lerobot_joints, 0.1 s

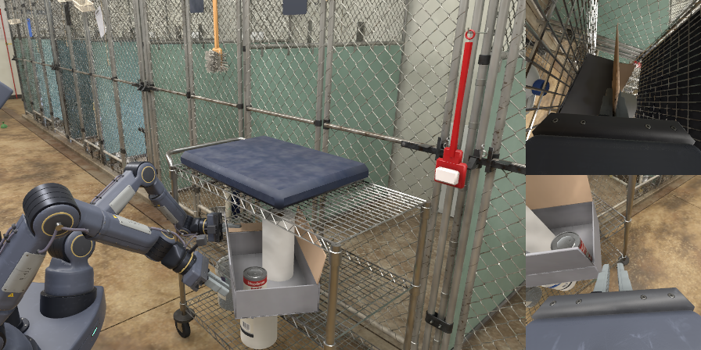R joints -37 45 4 97 -91 37 -82, 559 92 692, 75 12 -65, 17 -99 0, 14. L joints 60 48 0 82 104 76 -51, 527 572 643, 98 -16 8, -5 20 98, 3. Torso joints 200. Camera 758 -886 1371, -9 94 -33, 100 9 0
{"right_j1.pos": -37.1, "right_j2.pos": 45.5, "right_j3.pos": 4.1, "right_j4.pos": 96.5, "right_j5.pos": -90.9, "right_j6.pos": 36.6, "right_j7.pos": -81.7, "right_grip.pos": 12, "left_j1.pos": 60.0, "left_j2.pos": 48.4, "left_j3.pos": 0.4, "left_j4.pos": 82.0, "left_j5.pos": 103.9, "left_j6.pos": 75.6, "left_j7.pos": -51.3, "left_grip.pos": 3, "t1.pos": 199.6}

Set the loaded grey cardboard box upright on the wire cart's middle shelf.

{"right_j1.pos": -42.2, "right_j2.pos": 51.2, "right_j3.pos": 2.0, "right_j4.pos": 101.0, "right_j5.pos": -108.3, "right_j6.pos": 39.0, "right_j7.pos": -59.8, "right_grip.pos": 12, "left_j1.pos": 60.1, "left_j2.pos": 48.5, "left_j3.pos": 0.4, "left_j4.pos": 82.2, "left_j5.pos": 104.2, "left_j6.pos": 75.6, "left_j7.pos": -51.9, "left_grip.pos": 0, "t1.pos": 199.7}
